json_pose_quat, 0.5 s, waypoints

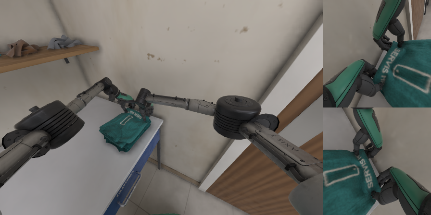R 588 72 903, -10 0 -100, 99 3 -10, 15, tips 15 32 124, 21 62 125, 4 62 125, -13 62 122, -28 64 109. L 661 183 900, -5 9 -100, -43 90 10, 13, tips 16 -34 124, 21 -62 126, 4 -62 125, -12 -62 121, -27 -63 110. Base. Head -3 36. Camera 118 -5 1368, 77 -4 -64, -5 -100 0
{"right": {"position": [0.588, 0.072, 0.903], "rotation": [0.034, -0.696, -0.717, 0.033], "gripper": 0.015, "thumb": [0.015, 0.032, 0.124], "index": [0.021, 0.062, 0.125], "middle": [0.004, 0.062, 0.125], "ring": [-0.013, 0.062, 0.122], "little": [-0.028, 0.064, 0.109]}, "left": {"position": [0.661, 0.183, 0.900], "rotation": [0.014, 0.222, -0.974, -0.047], "gripper": 0.013, "thumb": [0.016, -0.034, 0.124], "index": [0.021, -0.062, 0.126], "middle": [0.004, -0.062, 0.125], "ring": [-0.012, -0.062, 0.121], "little": [-0.027, -0.063, 0.110]}, "base": [0.000, 0.000, 0.000], "head": [-0.052, 0.621]}

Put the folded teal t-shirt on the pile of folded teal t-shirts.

{"right": {"position": [0.592, 0.073, 0.902], "rotation": [0.031, -0.696, -0.717, 0.030], "gripper": 0.033, "thumb": [0.015, 0.020, 0.124], "index": [0.021, 0.067, 0.126], "middle": [0.004, 0.067, 0.125], "ring": [-0.013, 0.068, 0.122], "little": [-0.028, 0.070, 0.109]}, "left": {"position": [0.662, 0.182, 0.900], "gripper": 0.032, "thumb": [0.013, -0.020, 0.124], "index": [0.021, -0.067, 0.125], "middle": [0.004, -0.068, 0.125], "ring": [-0.012, -0.068, 0.121], "little": [-0.027, -0.070, 0.110]}}
